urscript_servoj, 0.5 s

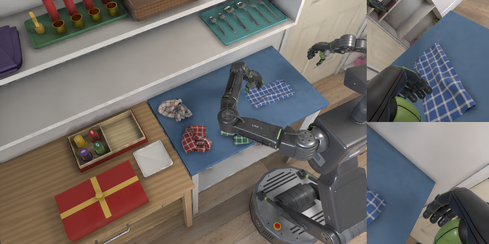R joints 87 66 -75 122 -114 77 -128, 468 -244 1004, 1 1 -100, 100 10 1, 40, tips 15 19 124, 21 74 125, 4 75 126, -12 75 122, -28 77 109. L joints 80 38 -79 83 110 -69 -53, 506 102 922, 0 0 -100, 4 100 0, 50, tips 15 -14 124, 21 -79 126, 4 -79 126, -12 -80 122, -28 -82 109. Torso joints 388. Base. Camera -269 856 2206, 50 -21 -84, -45 -89 -4
servoj([1.5202, 1.1449, -1.3175, 2.1354, -1.9853, 1.3399, -2.2292]) # right
rq_move(148) # right
set_thumb([0.015, 0.019, 0.124]) # right
set_index([0.021, 0.074, 0.125]) # right
set_middle([0.004, 0.075, 0.126]) # right
set_ring([-0.012, 0.075, 0.122]) # right
set_little([-0.028, 0.077, 0.109]) # right
servoj([1.3958, 0.6591, -1.3873, 1.4506, 1.9216, -1.2004, -0.9168]) # left
rq_move(122) # left
set_thumb([0.015, -0.014, 0.124]) # left
set_index([0.021, -0.079, 0.126]) # left
set_middle([0.004, -0.079, 0.126]) # left
set_ring([-0.012, -0.080, 0.122]) # left
set_little([-0.028, -0.082, 0.109]) # left
set_torso([0.388])
set_base([0.000, 0.000, 0.0000])

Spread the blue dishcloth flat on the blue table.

set_ring([-0.013, 0.075, 0.121]) # right
servoj([1.3603, 0.6372, -1.3894, 1.4260, 1.9111, -1.1788, -0.9430]) # left
rq_move(150) # left
set_thumb([0.015, -0.021, 0.124]) # left
set_index([0.021, -0.076, 0.125]) # left
set_middle([0.004, -0.078, 0.125]) # left
set_ring([-0.012, -0.076, 0.122]) # left
set_little([-0.028, -0.078, 0.109]) # left
